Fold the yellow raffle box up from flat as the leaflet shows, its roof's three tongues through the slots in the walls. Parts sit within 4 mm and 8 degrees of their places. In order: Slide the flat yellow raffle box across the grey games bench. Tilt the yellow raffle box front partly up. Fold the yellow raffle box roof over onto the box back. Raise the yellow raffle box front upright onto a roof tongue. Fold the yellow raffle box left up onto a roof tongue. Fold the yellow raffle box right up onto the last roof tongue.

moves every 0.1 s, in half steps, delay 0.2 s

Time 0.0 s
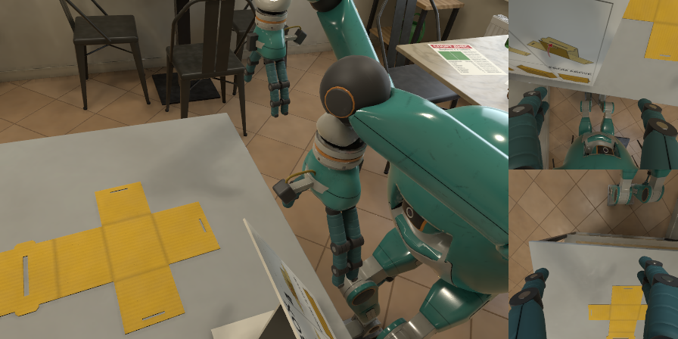C541 R513610440500600500545500411126t500425646i512574647m488574647e551574500 L530611342500600501454499589126t500575645i512426647m488426647e590576303

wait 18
L502500502
L518500509
L534500518
L542500521
L540500521
L531500517
L518500511
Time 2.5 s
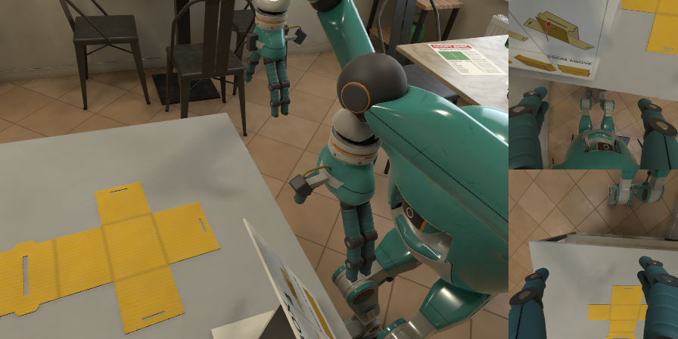C541 R513610440500600500545500411126t500425646i512574647m488574647e551574500 L536611345500600501454499589126t500575645i512426647m488426647e593575301

L509500505
hold
hold
hold
B500499500
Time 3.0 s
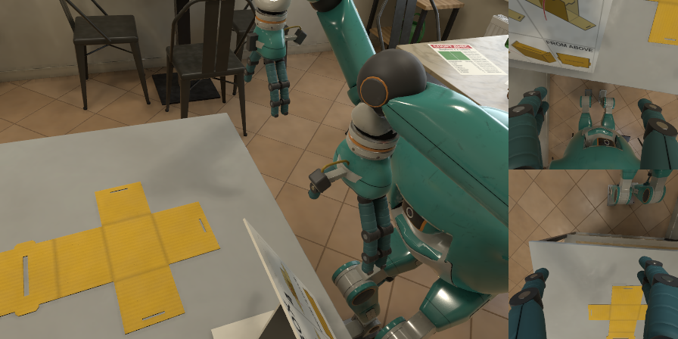C541 R513610440500600500545500411126t500425646i512574647m488574647e551574500 L541611348500600501454499589126t500575645i512426647m488426647e595574300

B501496500
B503491500
B505487500
B506482500
B507478500
B508474500
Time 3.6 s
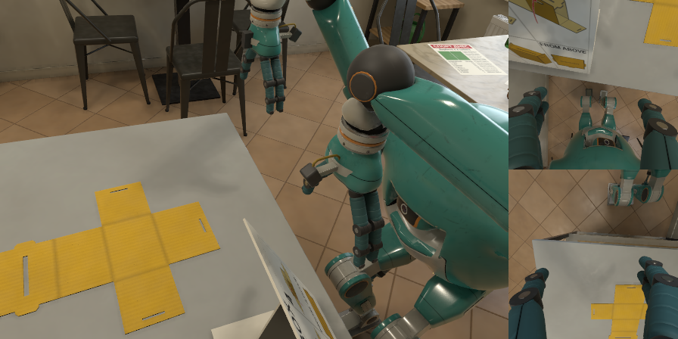C541 R510610443500600500545500411126t500425646i512574647m488574647e548574503 L538611351500600501454499589126t500575645i512426647m488426647e592574302

B509472500
B510469500
B511467500
B511465500
B511464500
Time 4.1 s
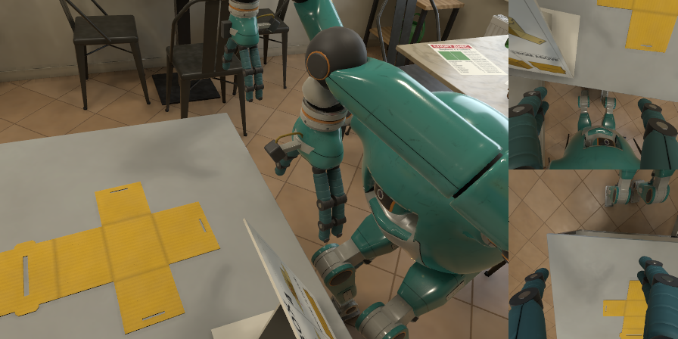C541 R498610454500600500545500411126t500425646i512574647m488574647e537574514 L527611362500600501454499589126t500575645i512426647m488426647e581574313

B512463500
B512463500
B512463500
B511464500
B511466499
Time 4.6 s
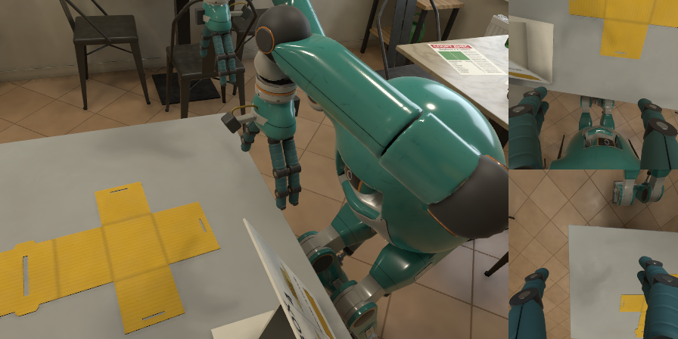C541 R483610470500600500545500411126t500425646i512574647m488574647e522574529 L512611377500600501454499589126t500575645i512426647m488426647e566574328

B510469499
B509472500
B508475501
B507478500
B506482500
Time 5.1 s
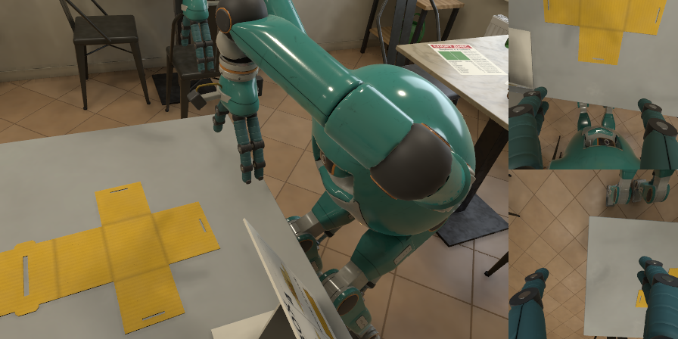C541 R470610483500600500545500411126t500425646i512574647m488574647e509574542 L499611390500600501454500589126t500575645i512426647m488426647e553574341

B504486500
B503490500
B502495500
hold
hold
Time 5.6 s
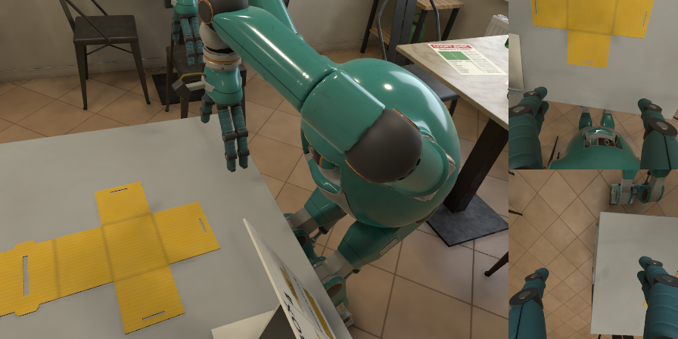C541 R464610489500600500545500411126t500425646i512574647m488574647e502574549 L493611397500600501454500589126t500575645i512426647m488426647e546574348

hold
hold
hold
hold
R500528490484494503500 L506506501500486500500t500496500i500504500m500504500
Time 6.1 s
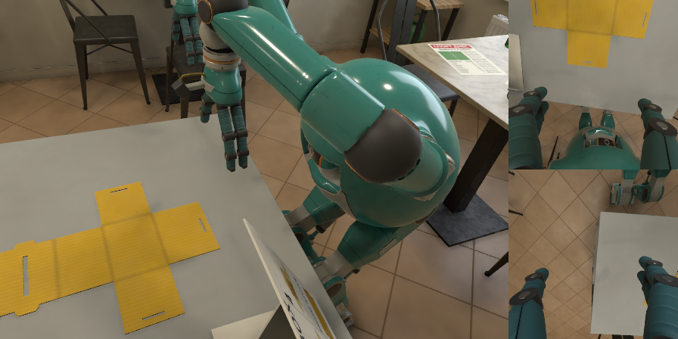C541 R464610489500600500545500411126t500425646i512574647m488574647e502574549 L493611396500600501454499589126t500575645i512426647m488426647e546574348

R499558474467488506500 L513514504500468502500t500488500i500512500m500512500
R498574443451480509500 L520520509500454502500t500488500i500512500m500512500e514504485
R496574409441470510500 L524524508500446502500t500490500i500511500m500511500e511508484
R495566389439464513500 L523528506500442502500t500493500i500511500m500511500e507514483
R492556386444460514500 L523526506500442502500t500494500i500511500m500511500e505514483
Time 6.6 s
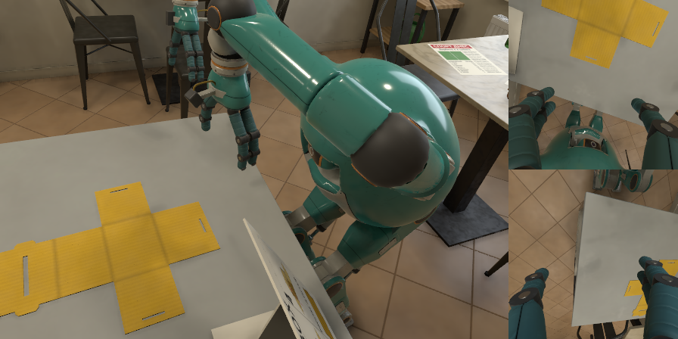C541 R464623479496596472556479420126t500425646i512574647m488574647e494591558 L496614398499600501433499574109t500564646i512438647m488437647e548574347

R490544398454462514500e475548494 L521522504500448502500t500494500i500511500m500511500
R487532415464466512500e462560478 L519518505500456502500t500494499i500511499m500511499e508504490
R484528422470466511500e447578465 L517518505500462502500t500493499i500511495m500511495e500512490
R482524422480466512500 L513516504500464502500t500492500i500512491m500512491e501510492
R485516427494466511500 L513514504500466502500t500492500i500513485m500513485
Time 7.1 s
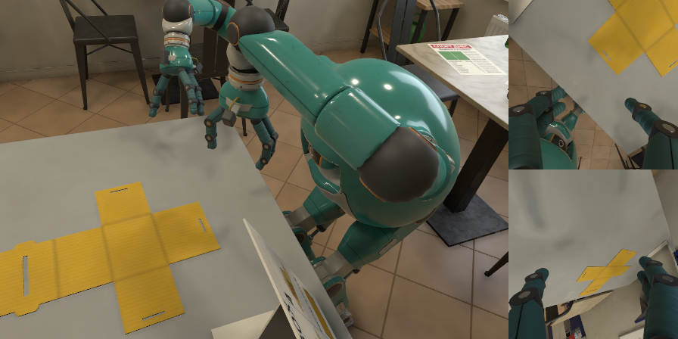C541 R461635450503574433582460459126t500425646i512574647m488574647e481615558 L502620399497600500406497534084t500554646i512453646m488453646e550577343

R490514429500466510500 L515514503500468500500t500491497i500512488m500512488
R489514425504466511500 L515514503500468500500t500491493i500510492m500510492e499508494
R486512409517464513500 L515518505500462502500t500491489i500509497m500509497e497512492
R487508393525458518500 L517522505500456502500t500488486i500504499m500504499
R491510378533456525500 L521524504500450502500t500489490i500504500m500504500e503508491
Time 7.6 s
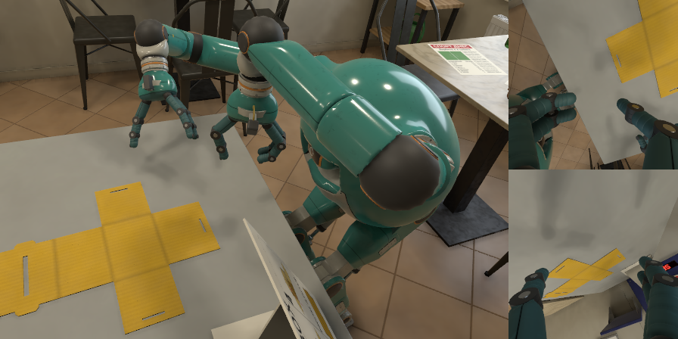C541 R457640430518574435594468490126t500425646i512574647m488574647e464632535 L506624400496600498400496502053t500541641i512472631m488472631e550578341

R493514367540456532500 L523524506501444504500t500491494e503510491
R501520366542460533500 L523526506501444504500t500494498i500502500m500502500e503506493
R510528372540464534500 L523526506500446502500t500495500e497512492
R515532390536468530500e564430343 L524526508502446502500t500497501
R517532414531474525500e569442374 L524528508502444502500t500497500e499508496
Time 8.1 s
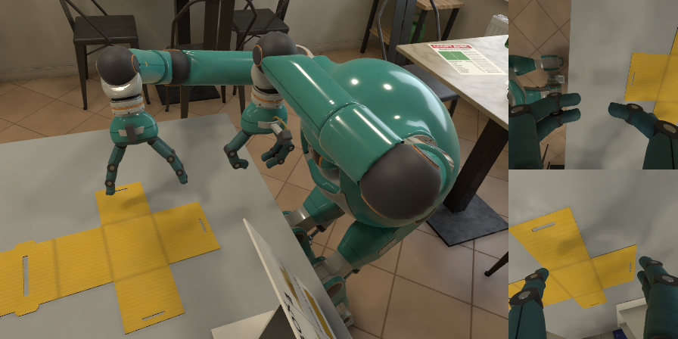C541 R456645396517595474597489523126t500425646i512574647m488574647e457622483 L512631401495600496411494454034t500527629i512476631m488476631e551580339

R516522442524482520500 L521528506500446502500e493514495
R514518463515488514500 L517530507500454502500t500499500e493512497
R509510480508494509500 L513530504500468502500
L507526503500484500500
R500500498 L502518502500494500500
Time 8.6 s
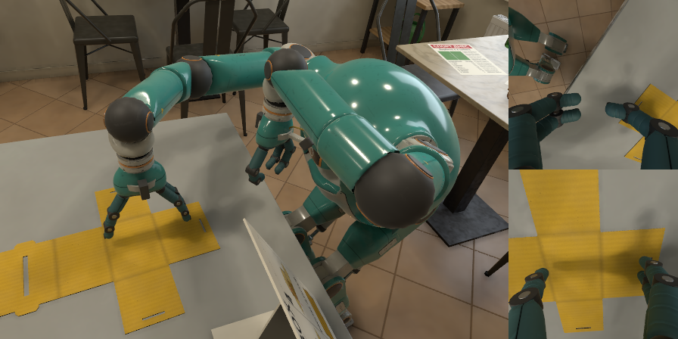C541 R459651378502600500591498540126t500425646i512574647m488574647e473610450 L518639403496600494442493419030t500524629i512477631m488477631e550583338

hold
hold
hold
R500502500
R500508500
R500510500
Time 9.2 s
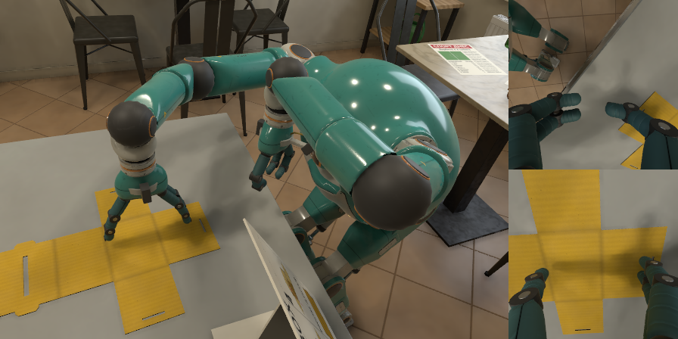C541 R459651378501600500591499540126t500425646i512574647m488574647e475610449 L518642403496600494446493416030t500524630i512477631m488477631e549584338

R500512500
R500512500
R500512500
R500510500
R500510500
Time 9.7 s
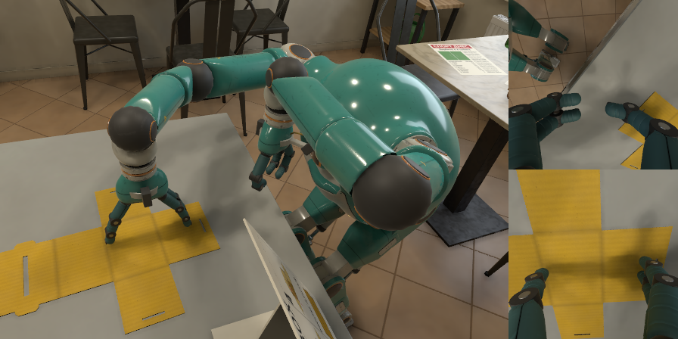C541 R460654378501600500591499540126t500425646i512574647m488574647e474612449 L518642403496600494446493416030t500524630i512477631m488477631e549584338

R500512500
R500512500
R500512500
R500500500
hold
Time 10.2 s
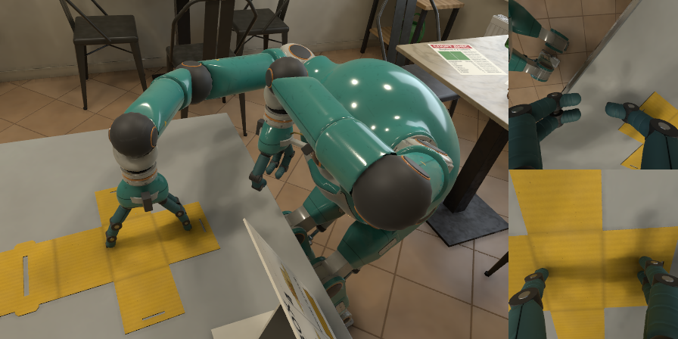C541 R459657378501600500591499540126t500425645i512574647m488574647e473613450 L518642403496600494446493416030t500524630i512477631m488477631e549584338

hold
hold
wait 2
R500504500
R503506504500498500500
R511506518500494500500
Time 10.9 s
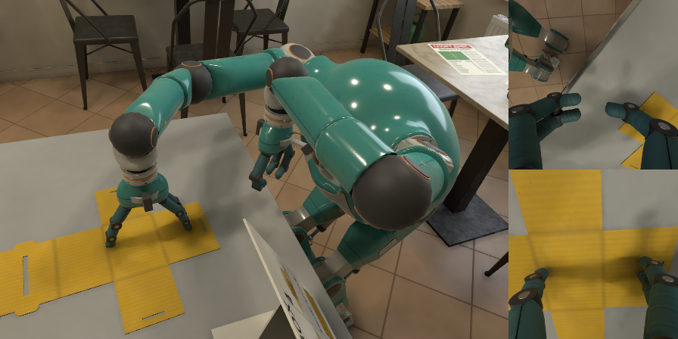C541 R460656378501600500591499540126t500425645i512574647m488574647e473613450 L518642403496600494446493416030t500524630i512477631m488477631e549584338

R521504537502488500500t500502501
R533504561502480500500e457504566
R544504580500472500500e451496582
R548504589502470500500e458496583
R548506587502470498500e466504573
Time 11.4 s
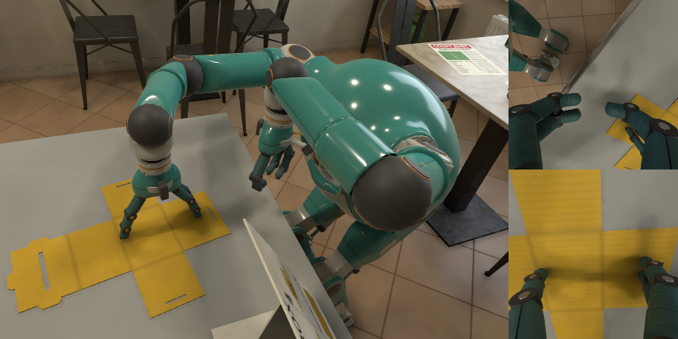C541 R465657387500600500586500551126t500424645i512574647m488574647e467614458 L518643403496600494446493416030t500524630i512477631m488477631e549584338

R550506587502470498500t500502501e472506570
R550506589502470500500t500503501
R550506589502468500500
R547506585502470498500
R541506572502474500500
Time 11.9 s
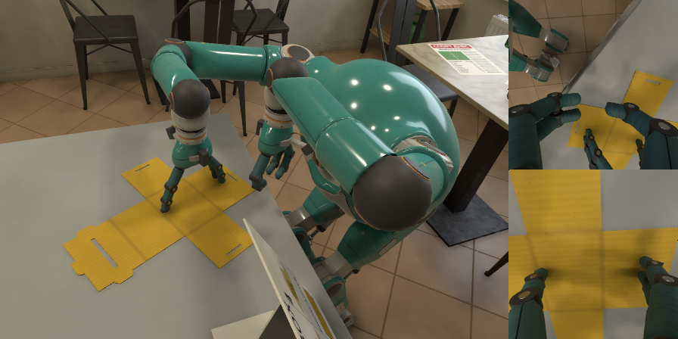C541 R479657410500600500569500573126t500424645i512574647m488574647e459614479 L518642403496600494446493416030t500524630i512477631m488477631e549584338

R532506555502480500500
R521506537502486498500
R512506524500492498500t500504501
R506506513500496500500
hold
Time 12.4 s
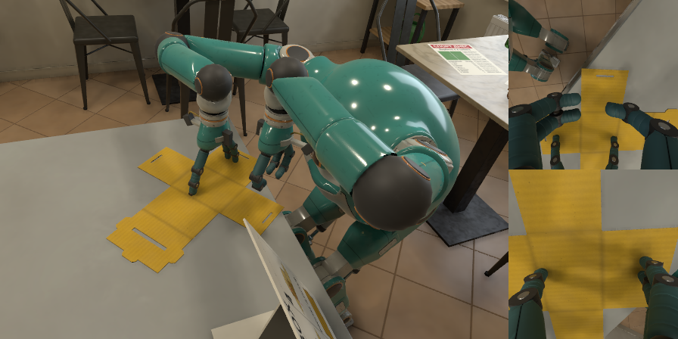C541 R488657425500600500554500584126t500424645i512574647m488574647e456614490 L518642403496600494446493416030t500524630i512477631m488477631e549584338

Rt500503502
hold
R500502502 L497500505
R500492502e504478501 L487504529
R498478502t500506500i500495500m500496500e505462507 L473508555
R485466505497500494500t500512499i500488500m500488500e503470520 L462510584
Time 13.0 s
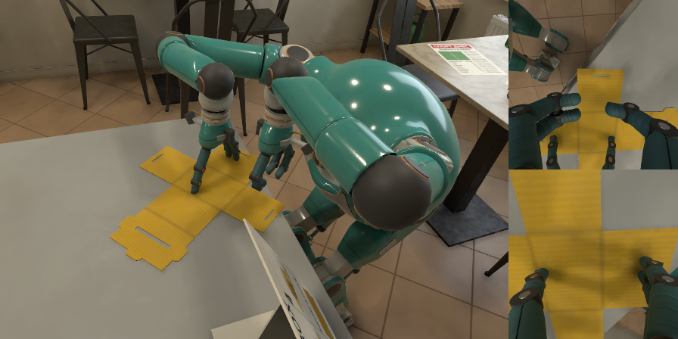C541 R488656426500600500553500585126t500425646i512574647m488574647e457612492 L518642404496600494446493416030t500524630i512477631m488477631e547584340

R468464506496500487500t500509499i500488500m500488500 L453512602
R454474506493500483500t500509499i500489500m500489500 L448514611
R446488507491500481500t500507500i500489500m500489500 L450516610
R443498510490500479500i500489500m500489500 L450518608
R443502510490500479500t500505500i500489500m500489500 L451520604502498502500
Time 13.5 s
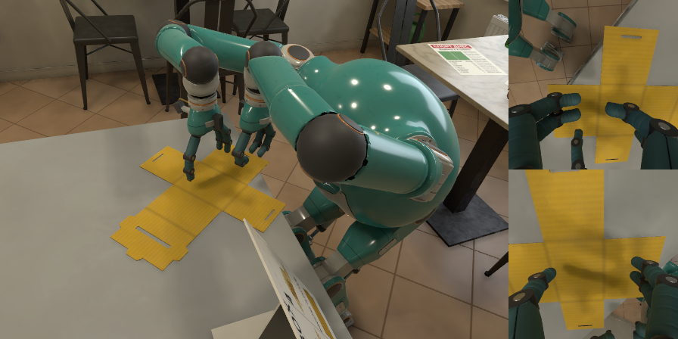C541 R483649427508600497553498585107t500437646i512561647m488561647e457609498 L508645427497600493446493416030t500524630i512477631m488477631e530582359

R443506510490502479500t500506499i500489499m500489499 L462528584
R445508510490502479500t500507500i500489495m500489495 L474534557
R461516507493500485500t500508500i500490492m500489492 L486534527
R476522504495500493500t500509499m500494493 L497528509
R492520499t500509496m500497496 L500514500
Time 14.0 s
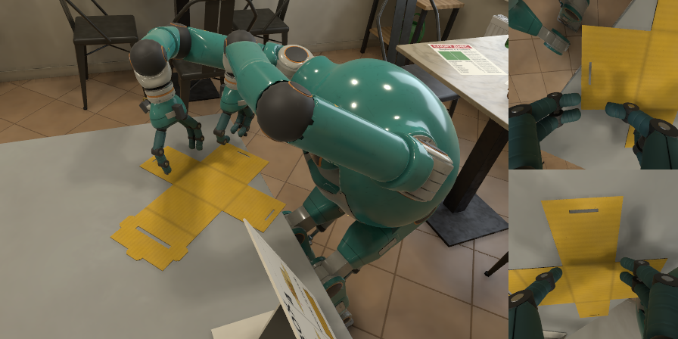C541 R468650430528595488553495585081t500447646i512545646m488545646e456616508 L497652451497600494447493416030t500524630i512477631m488477631e519586383

R498514500500500500500t500509493
Rt500504500i500496499m500496499
Rt500512502i500490498m500490498
Rt500502497i500501500m500501500
Rt500504497i500499500m500499500
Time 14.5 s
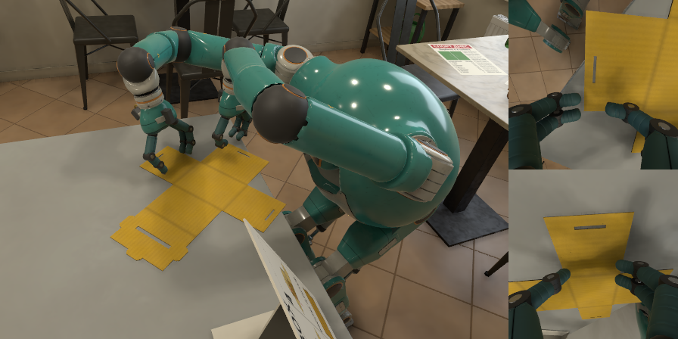C541 R464654430531594486553495585061t500459641i512538639m488537639e456619510 L496656453496600494447493415030t500524630i512477631m488477631e518588384

R500502500t500496495i500505501m500506501
R502510500t500497497
R502518500498502500500i500503500
R500520500
R500520502
